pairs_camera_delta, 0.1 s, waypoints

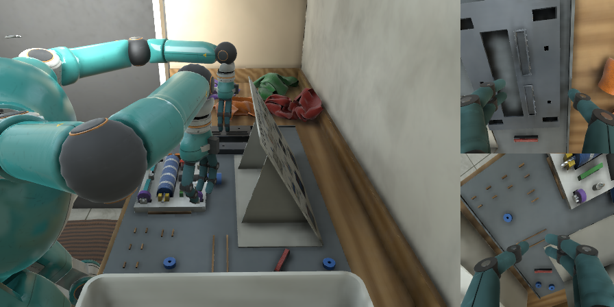R -65 79 793, 0 87 49, 42 -44 79, 25, tips 0 -22 145, 12 20 146, -12 20 146. L -13 -114 1314, 1 89 46, 14 -46 88, 99, tips 0 59 146, 12 -58 146, -12 -58 147. Base. Camera 606, 0 -87 -49

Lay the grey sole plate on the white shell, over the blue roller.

R: position x=+4 y=+39 z=-42 rotation rx=-0.4 ry=+2.2 rz=+1.5 grip=-1 thumb thumb_x=+0 thumb_y=+0 thumb_z=+0 index index_x=+0 index_y=+0 index_z=+0 middle middle_x=+0 middle_y=+0 middle_z=+0 | L: position x=+0 y=+4 z=+2 rotation rx=+0.0 ry=+0.1 rz=+0.0 grip=+1 thumb thumb_x=+0 thumb_y=+0 thumb_z=+0 index index_x=+0 index_y=+0 index_z=+1 middle middle_x=+0 middle_y=+0 middle_z=+0 | base forward=+0 left=+0 turn_left=+0.0
